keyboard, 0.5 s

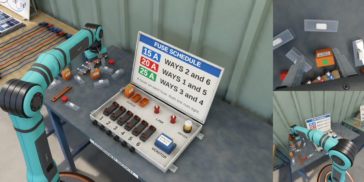R -225 948 1159, 0 100 0, -80 0 -60, 56. Camera 1032, -1 70 71, 100 1 0

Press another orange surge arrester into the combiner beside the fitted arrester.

> a12 w10 e1
